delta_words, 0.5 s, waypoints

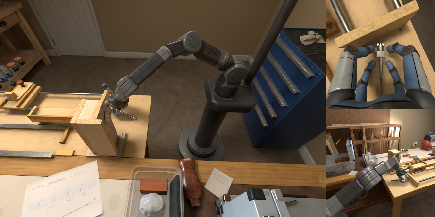R -268 669 576, -48 84 26, 85 38 35, 44, tips 0 -30 147, 31 0 147, 0 30 147, -30 0 146. Camera 1560, 1 76 65, 100 -1 0

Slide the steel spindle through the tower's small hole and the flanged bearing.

R left 3 down 8 away 1 cw 1 close 7t500506499i494500499m500495500r504500500
